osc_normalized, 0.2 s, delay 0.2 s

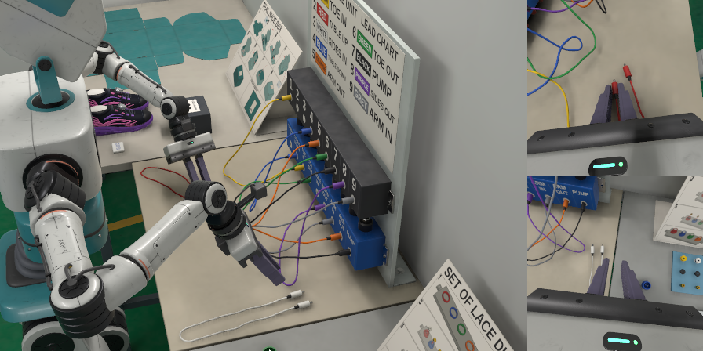R 450 -378 1022, 50 -1 -87, -2 -100 0, 26. L 407 114 867, 15 -63 -76, -97 -23 0, 14. Base. Camera 144 -1413 2047, 22 78 -58, 96 -28 -2

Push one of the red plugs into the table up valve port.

[0.000, 0.000, 0.000, 0.000, 0.000, 0.000, 0.59, 0.006, 0.004, 0.102, 0.000, -0.001, 0.014, 1.00, 0.000, 0.000, 0.000]
